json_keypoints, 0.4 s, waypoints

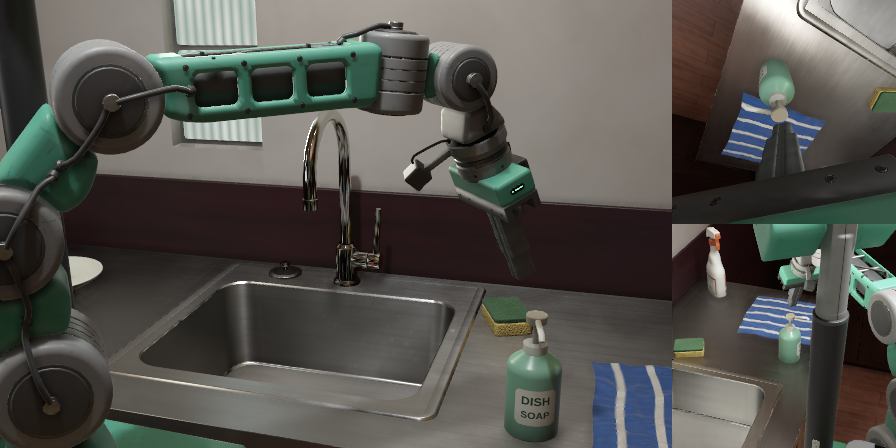R 482 365 230, 29 26 -92, -66 75 1, 0. Camera 583 -576 577, -33 90 -30, 94 34 -2
{"arm": {"points": [447.0, 334.4, 341.0, 488.4, 357.9, 230.4, 475.3, 373.0, 230.5]}}

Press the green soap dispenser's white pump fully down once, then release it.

{"arm": {"points": [465.4, 345.2, 321.7, 507.1, 368.3, 211.1, 494.1, 383.5, 211.2]}}
